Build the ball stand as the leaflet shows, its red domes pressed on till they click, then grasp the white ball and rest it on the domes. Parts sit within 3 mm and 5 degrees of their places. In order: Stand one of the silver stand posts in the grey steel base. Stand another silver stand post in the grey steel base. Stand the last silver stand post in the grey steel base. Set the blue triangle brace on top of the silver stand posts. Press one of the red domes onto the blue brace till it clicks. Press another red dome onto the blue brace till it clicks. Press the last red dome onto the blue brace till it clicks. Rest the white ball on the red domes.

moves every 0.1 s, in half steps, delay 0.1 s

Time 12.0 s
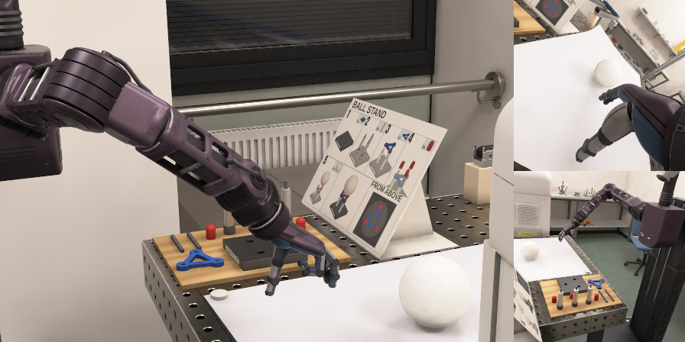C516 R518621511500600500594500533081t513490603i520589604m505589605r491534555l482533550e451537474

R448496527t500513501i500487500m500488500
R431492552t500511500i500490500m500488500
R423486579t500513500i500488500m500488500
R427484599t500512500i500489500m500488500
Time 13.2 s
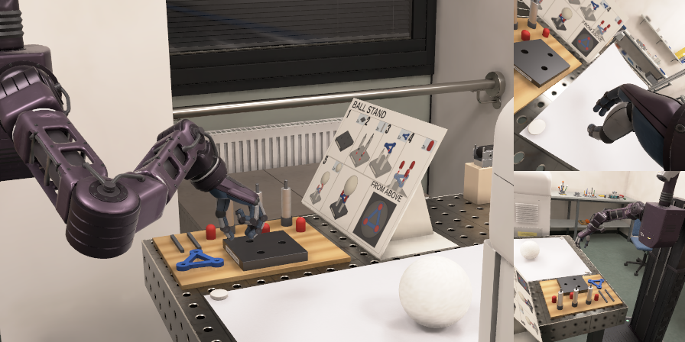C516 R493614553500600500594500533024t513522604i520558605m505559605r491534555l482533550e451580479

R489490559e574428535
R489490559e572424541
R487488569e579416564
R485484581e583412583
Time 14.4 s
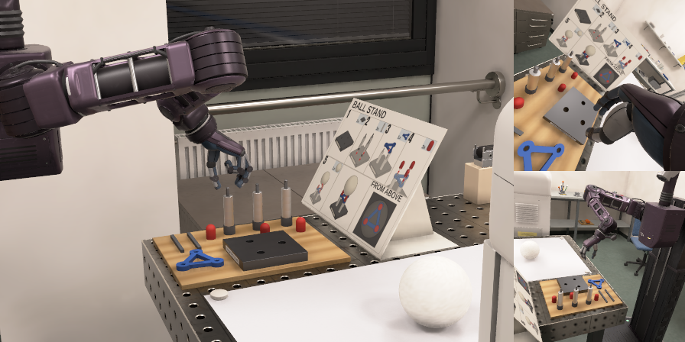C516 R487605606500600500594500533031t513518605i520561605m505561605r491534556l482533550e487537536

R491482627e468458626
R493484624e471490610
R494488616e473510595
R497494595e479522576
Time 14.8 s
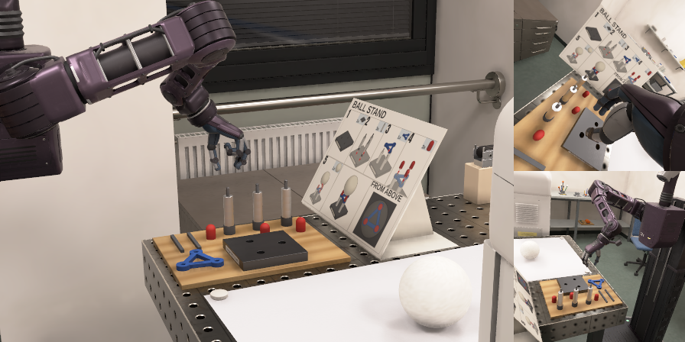C516 R486602629500600500594500533031t513518605i520561605m505561605r491534556l482533550e481528560

R497502571e487530553
R497514540e498538530
R496520518e504534511
R498514504e505524502
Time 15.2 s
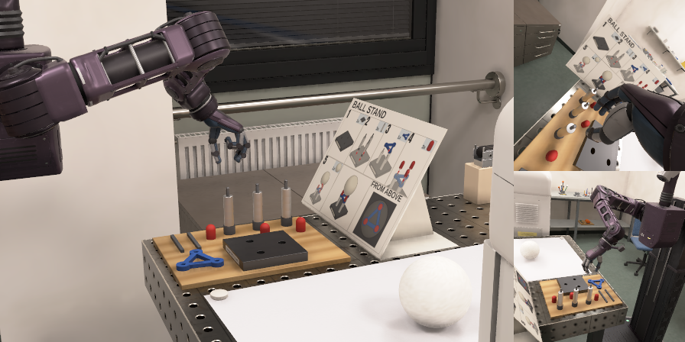C516 R485604641500600500594500533031t513518605i520561605m505561605r491534556l482533550e478533572

hold
hold
hold
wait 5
R497500501
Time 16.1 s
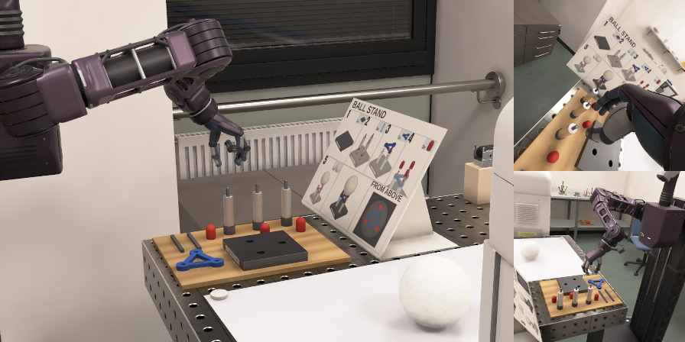C516 R485605642500600500594500533031t513518605i520561605m505561605r491534556l482533550e479536572

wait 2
R496502500
R495516502e504522502
R494536504e507546503
R495566506e508574506
R495590506e507604508
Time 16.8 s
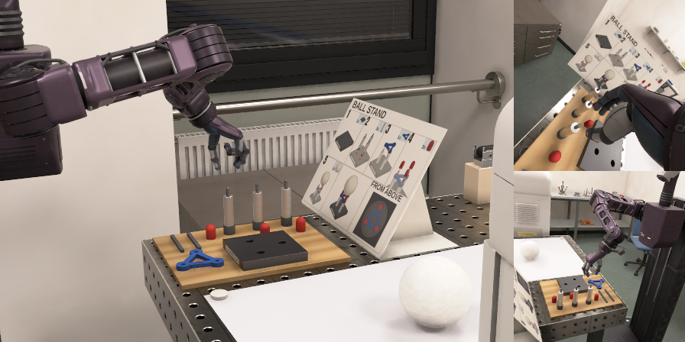C516 R485608642500600500594500533031t513518605i520561605m505561605r491534556l482533550e480539572

R493600506e502614501
R495594502e497606497
R498572499e494578499
R498552499e495552498
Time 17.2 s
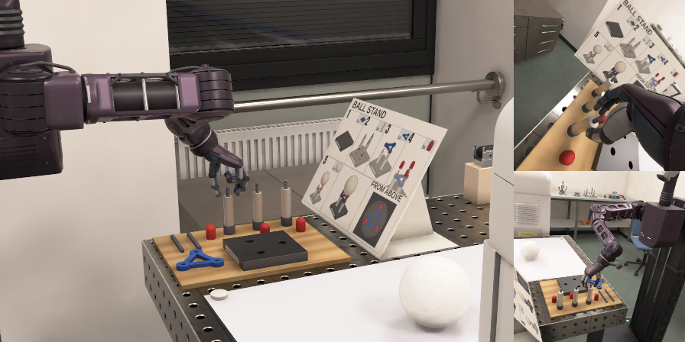C516 R484627643500600500594500533031t513518605i520561605m505561605r491534556l482533550e480562573

R498524499
hold
hold
Rt500506500i500495500m500495500
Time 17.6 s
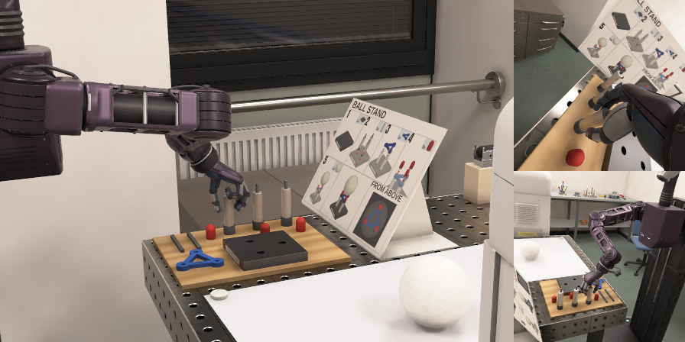C516 R484632643500600500594500533031t513518605i520561605m505561605r491534556l482533550e479565573

hold
Rt500506500m500495500
Rt500505500i500495500m500495500
Rt500504500i500495500m500495500
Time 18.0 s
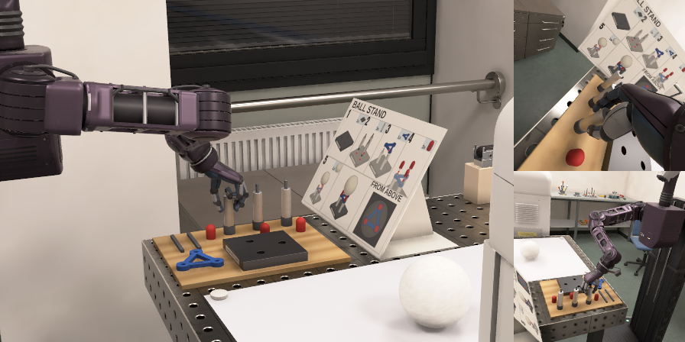C516 R484632643500600500594500533021t513523605i520557605m505556605r491534556l482533550e479565572

Rt500499500i500495500m500497500
Rt500502500i500499500
Rt500507498i500498499m500497498r500500499l501500499
R497496501t501511497m500496498r500500497l501500498
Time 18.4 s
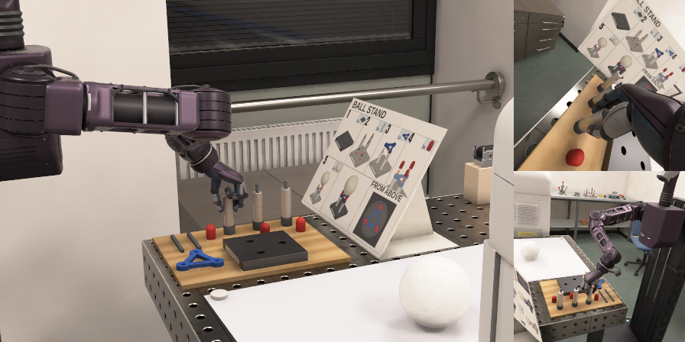C516 R484632643500600500594500533018t513523605i520553606m505554606r491534556l482533550e479565572

R497482501i499497499
R500464500i499496499m500495499l501500498e504470500
R503456493r500500498l500500498e509450495
R508458477m500494498r500500498e512438488
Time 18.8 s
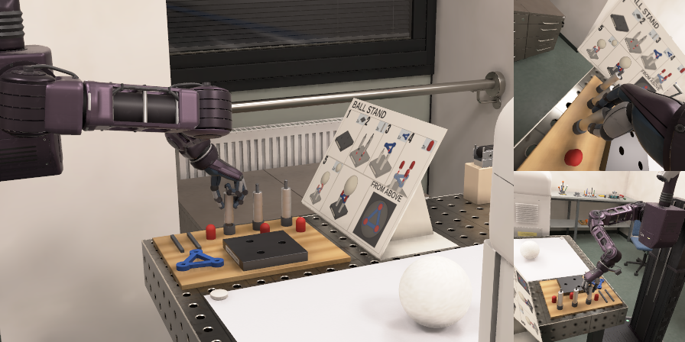C516 R484629643500600500594500533016t513525604i520554605m506554606r492534553l482533548e480563572

R519464447r500500498l500500498
R532470418
R541480394r500500498l501501498
R546486383
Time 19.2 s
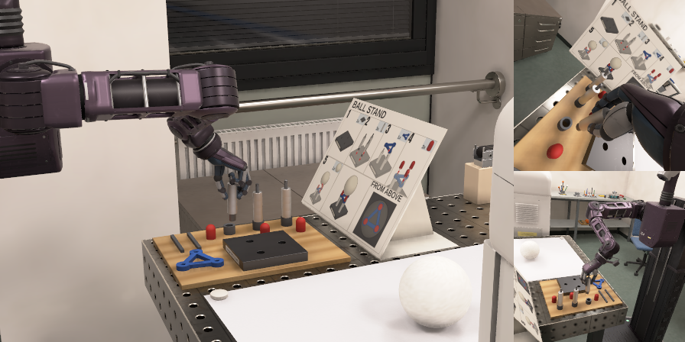C516 R488622634500600500594500533016t513525604i520553605m506554606r492533551l482533546e484554565

R547494381
R545500384
R539508399r500501499l500501499
R533514416
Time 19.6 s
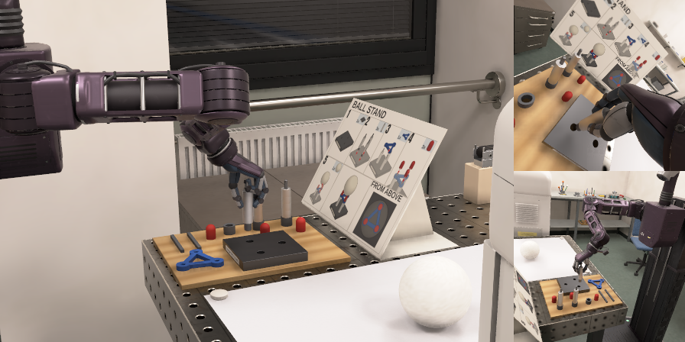C516 R497621612500600500594500533016t513525604i520553605m506554606r492533550l483534545e488552542

R519522447
R510524474
R501518492r500501499
hold
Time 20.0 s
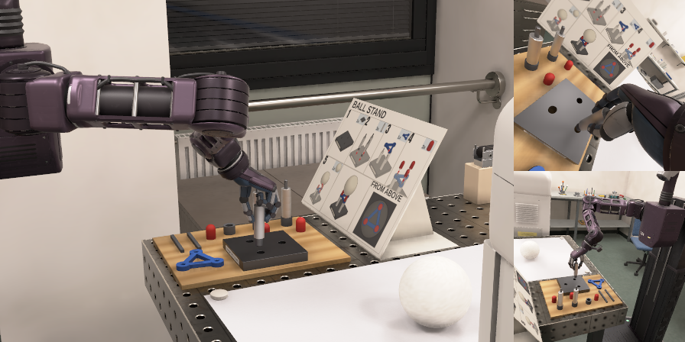C516 R502624600500600500594500533016t513525604i520553605m506554606r492534549l482535544e488554530

hold
hold
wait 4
R499502502
R502506501
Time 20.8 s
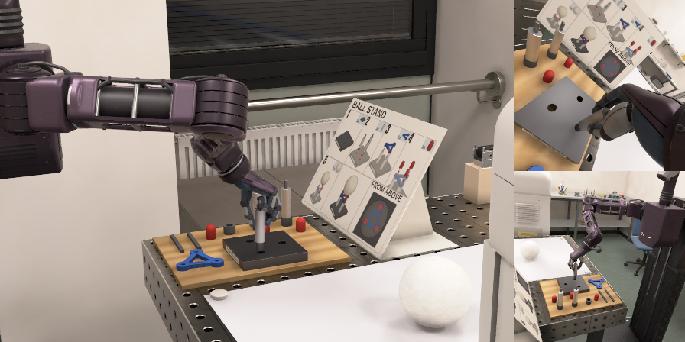C516 R502626600500600500594500533016t513525604i520553605m506554606r492535548l482535544e488555530

R502510501
R500512500
R497512501
R497512501
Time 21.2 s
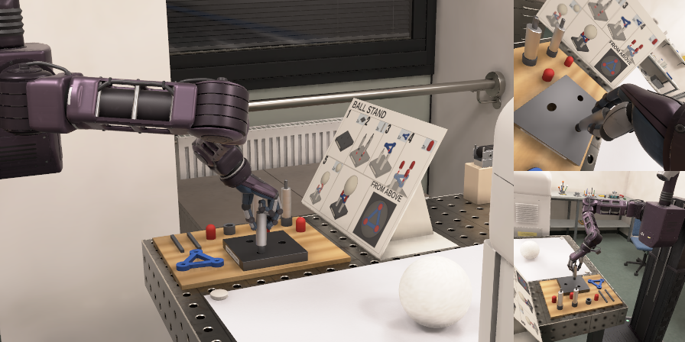C516 R503628600500600500594500533016t513525604i520553605m506554606r492535548l482535544e488556530

R497508501
hold
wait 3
R497504503
R497510503
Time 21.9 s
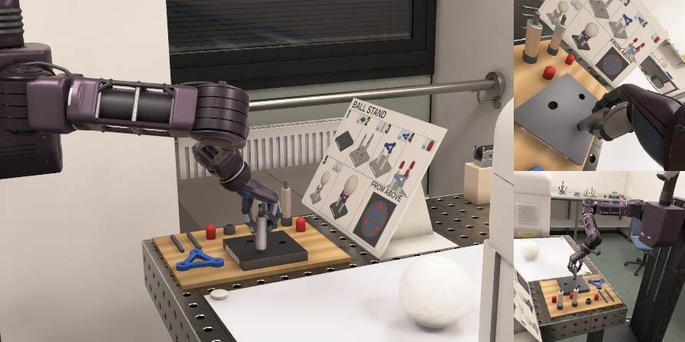C516 R502629600500600500594500533016t513525604i520553605m506554606r492535548l482535544e487557530

R497514503
R497514501t500506498i500497499m499496498
Rt500502500i500499500m500499500
R497500501t500499500i500501500m500501500
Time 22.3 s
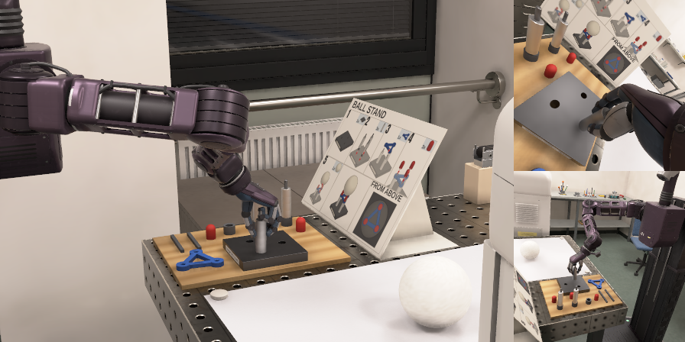C516 R502632600500600500594500533016t513525604i520553605m506554606r492535548l482535544e487559531

R497498501t500497500i500504500m501504500
Rt500496500i500506500m500506500
Rt500493500i500507500m500508500r500499503l500499502
R497494501t500495500m500505500l501498503
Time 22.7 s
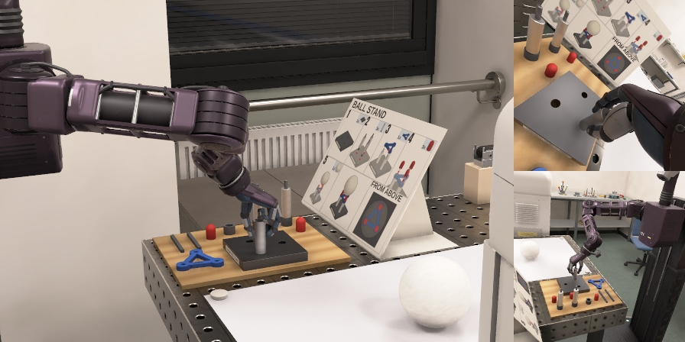C516 R502632600500600500594500533022t513522605i520556605m506557605r492535548l482535544e487559531

R497480501t500497500m500502500l500499505
R497460501r500500502
R499434502l500500503e502450490
R498412505500498500500r500500502
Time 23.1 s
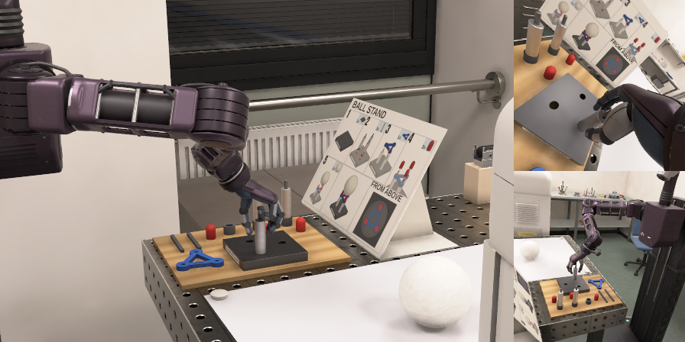C516 R502629600500600500594500533032t513517605i520561605m506561606r492534551l482533548e487557530

R497404521500494500500t500501500
R495410540500488500500r500500502
R496426568500484500500
R497444591500482500500r500500502e501464566
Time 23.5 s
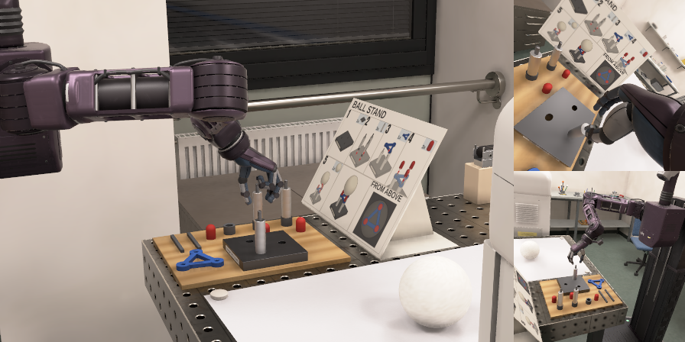C516 R502612603500600500593500536031t513517605i520561605m506561606r492534553l482533550e488546530

R495466609498482499500e499478590
R494484616498480499500e495494599
R494504620500480500500e491512597
R496520617502480501500e486524599
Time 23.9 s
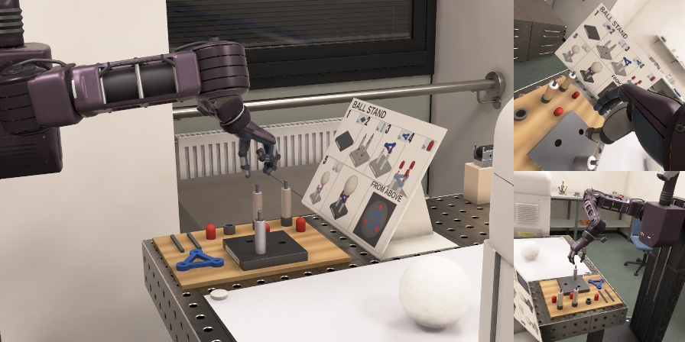C516 R502604622500600499588500547031t513518605i520561605m506561606r492534555l482533550e487542545

R495540609503482499500
R493554598501482498500
R495568575501484498500
R498576549501486498500
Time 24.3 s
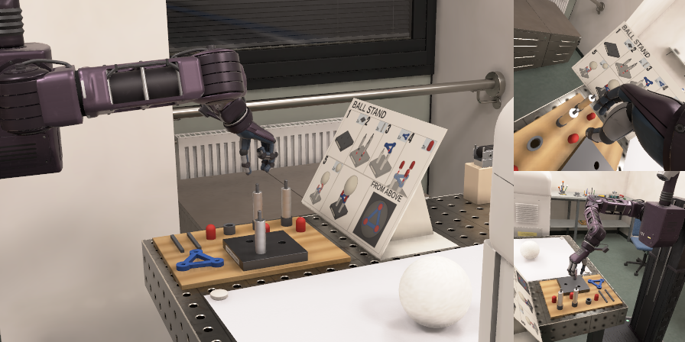C516 R501611643499600500581501558031t513518605i520561605m506561606r492534555l482533550e484548563

R498582523
R499580506e490552513
R498566499e491538509
R499548497
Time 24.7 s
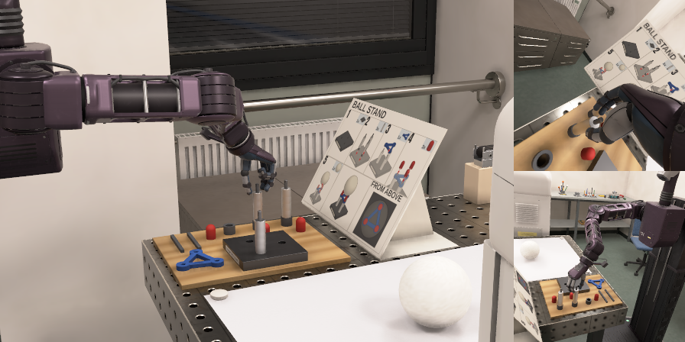C516 R501625649500600500578500563031t513518605i520561605m506561606r492534555l482533550e481559570

R496526498
hold
hold
hold
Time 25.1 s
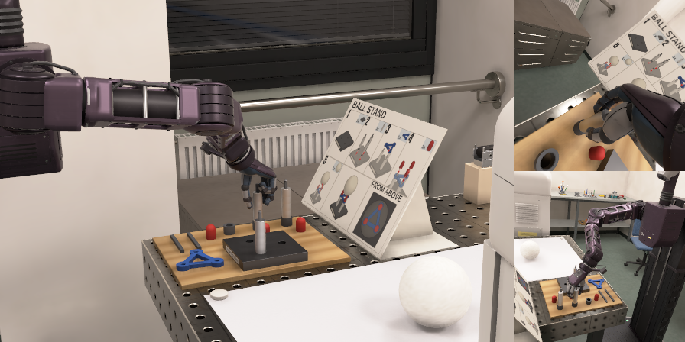C516 R501632649500600500578500563031t513518605i520561605m506561606r492534555l482533550e480562571

hold
Rt500505500i500495500m500494500
hold
Rt500505500i500495500m500494500
Rt500505500i500495500m500494500
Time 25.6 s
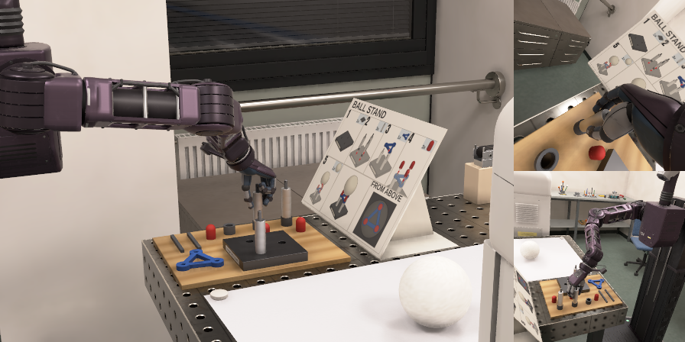C516 R501632649500600500578500563022t513522605i520557605m506556606r492534555l482533550e481562571

Ri500495500m500494500
Rt500499500i500495500m500496500
Ri500495500m499499499
Ri500495500
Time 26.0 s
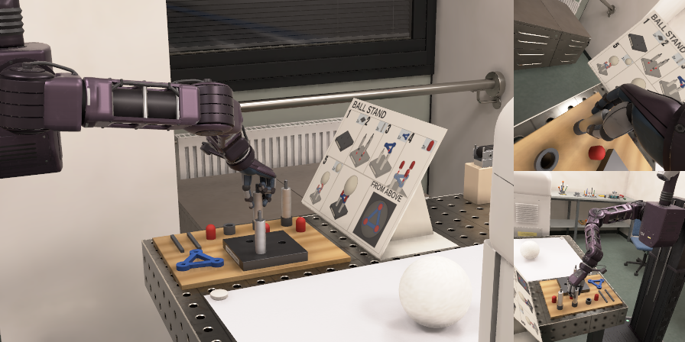C516 R501632649500600500578500563018t513522605i520552605m506553606r492534555l482533550e481562571

Ri500494500
Rt500504499i499499499m500498499
Rt500509498i499498499m500496499r500500499l500500499
Rt501508498i499499499r500500497l500500498
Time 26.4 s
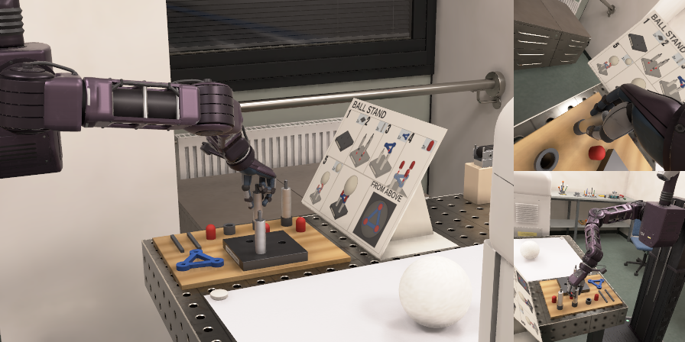C516 R501632649500600500578500563017t513521605i520549606m505553605r492534555l482533550e481562571

R497490501m500497499
R497476501i499497499l500500498
R499462497t500506499m500496499r499500498l500500498
R501456494
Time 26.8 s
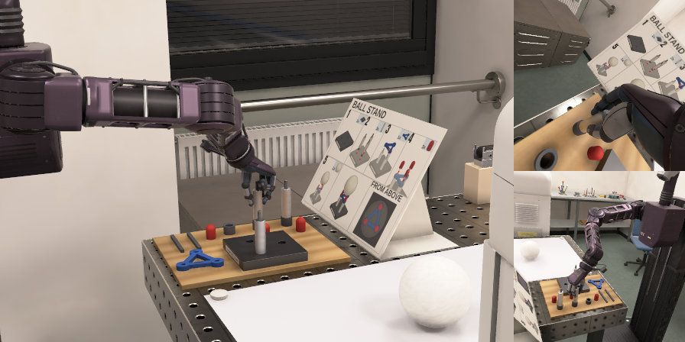C516 R501629649500600500578500563015t513523604i520549605m505553606r492534552l482533547e481562571

R507458475m500495498l500501499
R517464448t500507499r500501499l500501499e523470449
R526472422i500498499m500494497r500501498l500501499e527466425
R532480405t500508498l500500498
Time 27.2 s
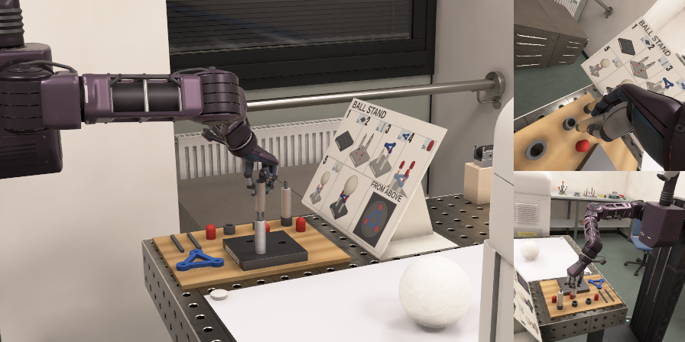C516 R503622643500600500578500563015t513523605i519548605m505553606r491534551l482534546e484556565

R536488396r500501498
R535498393t499508498
R533506403l501501499e509492412
R525512419
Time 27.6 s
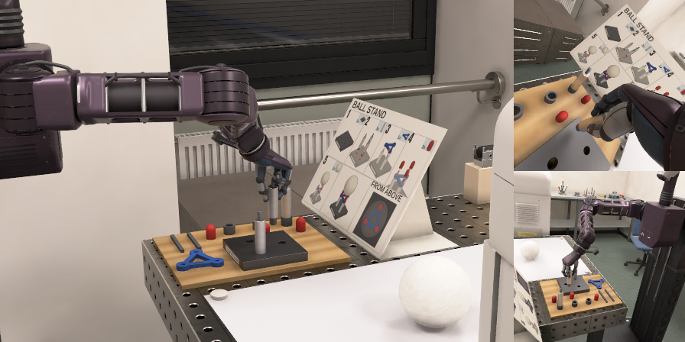C516 R510621623500600500578500563014t513524605i520548605m505553605r491536549l482534544e488553547

R516518446
R507524470
R502520490
R499512497
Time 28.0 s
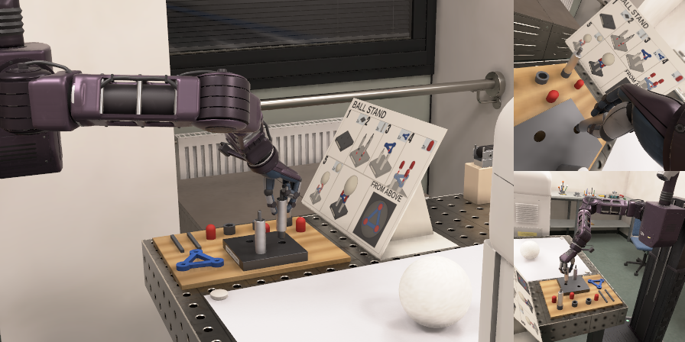C516 R513624613500600500578500563014t513524605i520548605m505553605r492536548l482535544e488553536

hold
hold
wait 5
R496496505496498498500
R494494508492498494500
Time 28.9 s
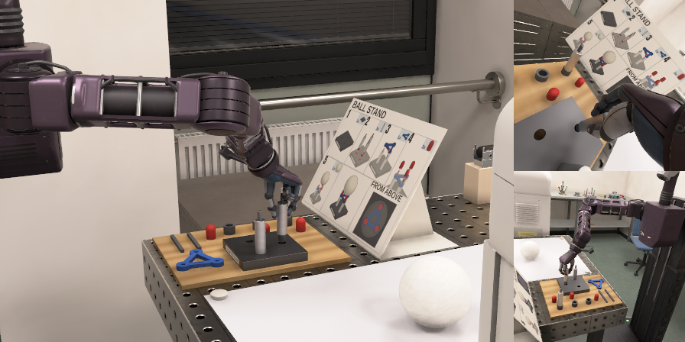C516 R513625613500600500578500563014t513524605i520548605m505553605r492536548l482535544e488554536

R493492510490500493500
R494494508490500493500
R496496505493500497500
hold
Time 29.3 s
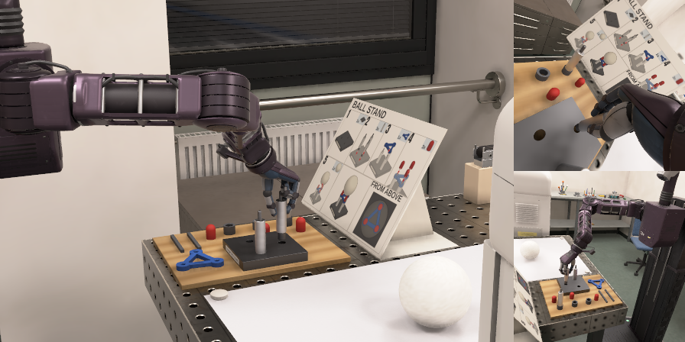C516 R513624614503600495577501563014t513524605i520548605m505553605r492536548l482535544e488553539

hold
Ri500499500m500493497
hold
hold
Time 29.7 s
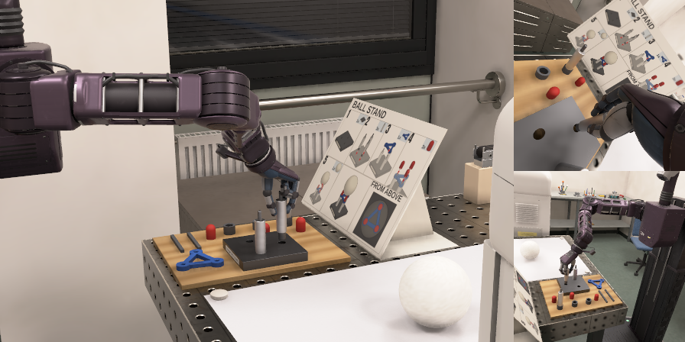C516 R513625614504600493577501563014t513524605i520548605m506553605r492536548l482535544e488553540

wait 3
R495498502
hold
hold
R497498503
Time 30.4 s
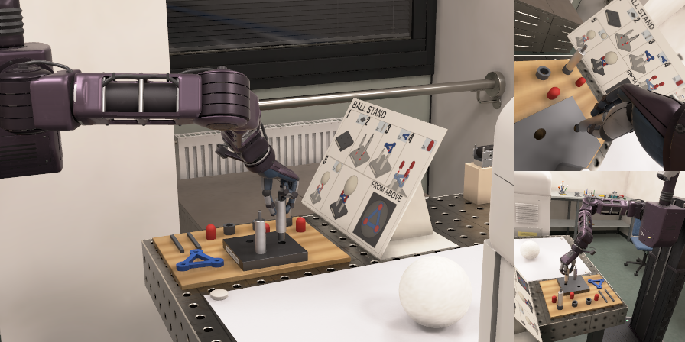C516 R512624614504600493577501563014t513524605i520548605m506553605r492536548l482535544e488553540

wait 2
R497500501
R497504501
R497508501
R497510501
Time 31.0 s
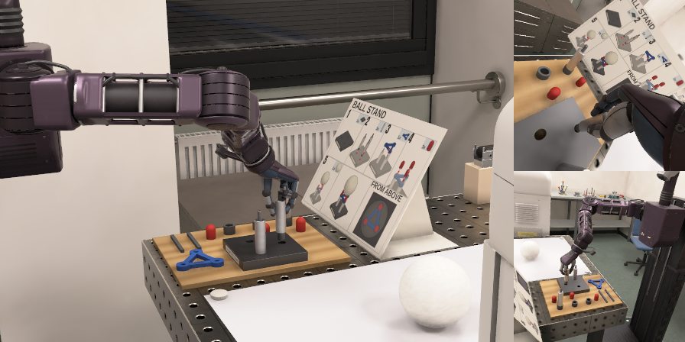C516 R512625615504600493577501563014t513524605i520548605m506553605r492536548l482535544e488553540

R497512501
R497510501
R497506501
Rt501507498i499500500m499493497
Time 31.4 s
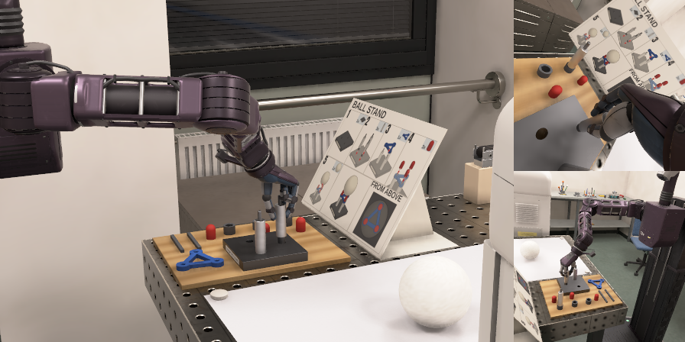C516 R512627615504600493577501563014t513524605i520548605m506553605r492536548l482535544e488555541

hold
hold
hold
R497506501
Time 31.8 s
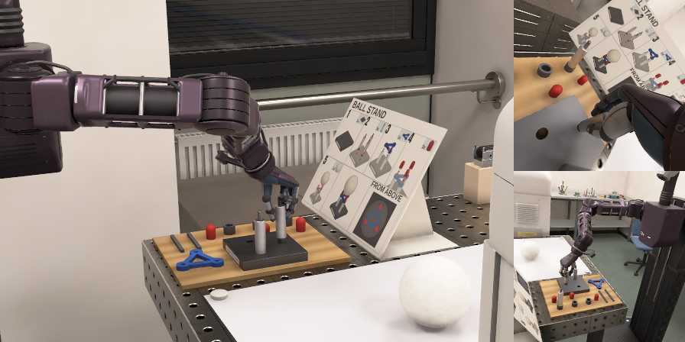C516 R512628615504600493577501563014t514524604i519548605m505552605r492536548l482535544e488555541

R497512501
R497514501t499507498
R497512501t499505499i500499500m500495498
Rt500502500m500498500
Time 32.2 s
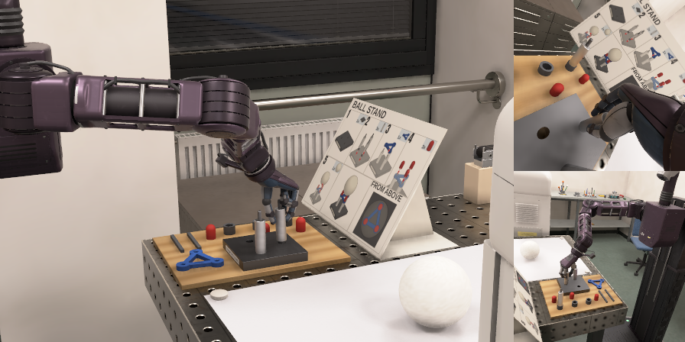C516 R512630614504600493577502563014t514524604i519548605m505552605r492536548l482535544e488557541

R497500501t500499500i500501500m500501500
Rt500497500i500504500m500503500
R497496501t500495500i500506500m500505500
R497496501t500493500i500512500m500509500r500498502l500500502
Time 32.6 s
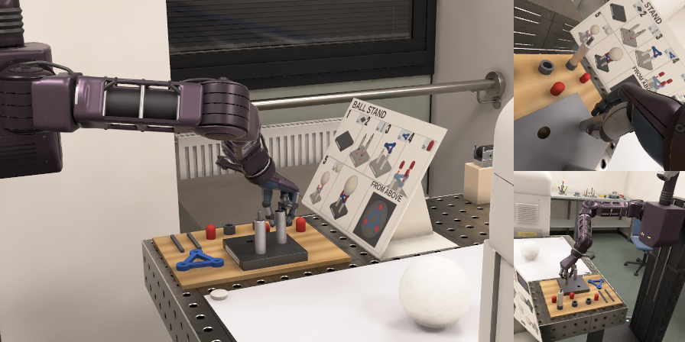C516 R512631614504600493577501563017t514522605i519549605m505554606r492536548l482535544e488557541

R497492501t499497500m500506500r500499504l500500503
R497480501l500499503e501480498
R497462501r500500503l501498504
R498438504r500500502
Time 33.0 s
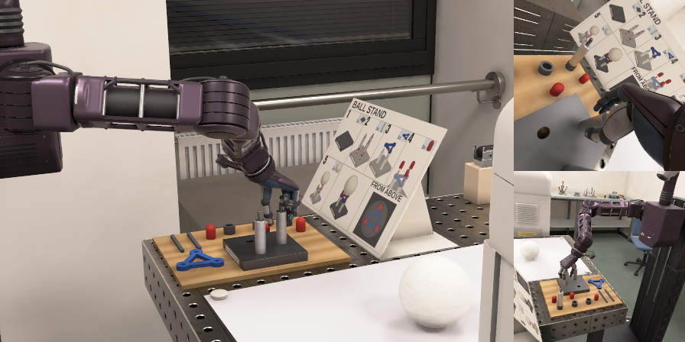C516 R512629614504600493577501563031t513517605i519561605m505561606r492534552l482535546e488556541

R499422508
R501418527502500501500r500500502l500500502
R502424549504500502500e497458531
R506442579504500502500e493468565
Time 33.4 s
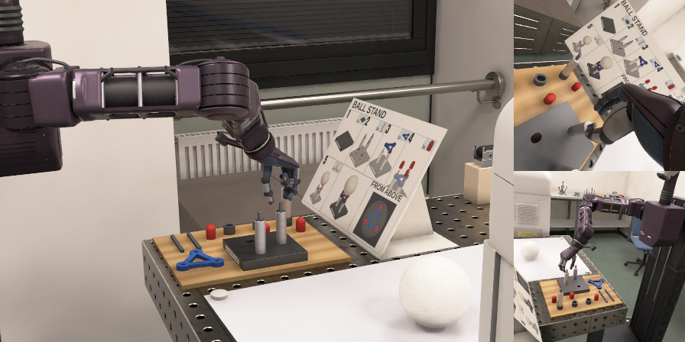C516 R513616616504600494577501563031t513517605i519561605m505561606r492534554l483533549e488548540

R510456601504500502500
R513478613504500502500
R512498615505500502500
R512524611505500502500
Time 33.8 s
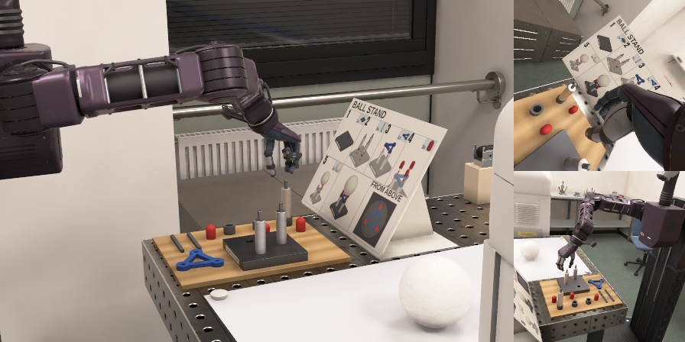C516 R515607633502600496577501563031t513517605i519561605m505561606r492534555l482533550e486545555

R510542601505500502500
R506560575504500500500e463576578
R503572547504500500500e467584553
R502582521e472586527
